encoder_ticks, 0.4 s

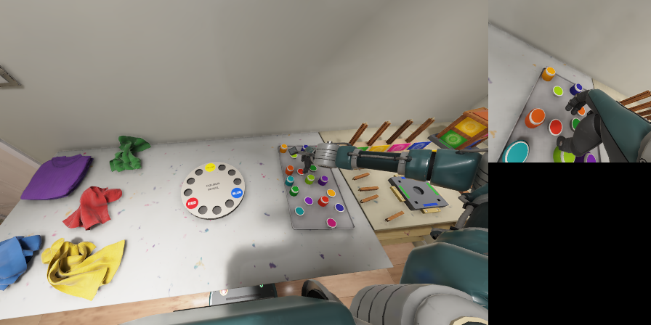R joints 90 67 -123 106 35 -49 90, 531 -328 64, 1 0 -100, 94 -34 1, 50, tips 15 14 124, 24 80 125, 6 79 125, -10 41 66, -22 39 60. Torso joints 738. Base. Camera 127 -13 652, 61 -6 -79, -11 -99 0
3075,2808,651,3257,2441,1486,3071,50,15,14,124,24,80,125,6,79,125,-10,41,66,-22,39,60,738,0,0,2048

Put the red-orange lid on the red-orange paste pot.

3038,2771,620,3219,2382,1520,3146,51,15,14,124,24,80,125,6,79,125,-10,41,66,-21,39,59,736,0,0,2048
